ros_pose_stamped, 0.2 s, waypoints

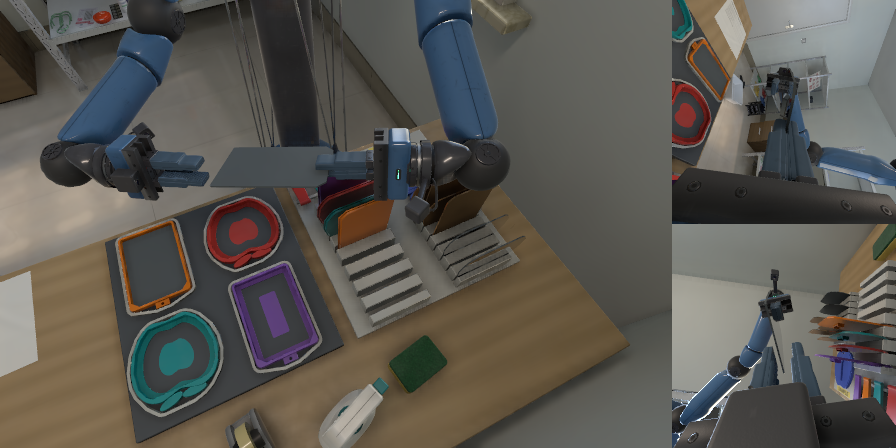R 501 -256 287, 39 92 6, 30 -7 -95, 20. L 573 -63 317, -35 -93 -10, -35 3 94, 1. Base. Camera 901 -142 741, -47 14 -87, 29 96 0
right_pose: {position: {x: 0.5011, y: -0.2560, z: 0.2875}, orientation: {x: -0.683, y: 0.033, z: -0.256, w: 0.683}}
right_gripper: {position: 0.0195}
left_pose: {position: {x: 0.5732, y: -0.0634, z: 0.3172}, orientation: {x: 0.697, y: -0.256, z: -0.008, w: 0.670}}
left_gripper: {position: 0.0015}
base: {forward: 0.0000, left: 0.0000, turn_left: 0.000}

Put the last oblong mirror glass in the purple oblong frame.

right_pose: {position: {x: 0.5032, y: -0.2483, z: 0.2966}, orientation: {x: -0.669, y: 0.006, z: -0.256, w: 0.698}}
left_pose: {position: {x: 0.5739, y: -0.0630, z: 0.3179}, orientation: {x: 0.696, y: -0.257, z: -0.006, w: 0.671}}
left_gripper: {position: 0.0000}
base: {forward: -0.0001, left: 0.0002, turn_left: 0.000}
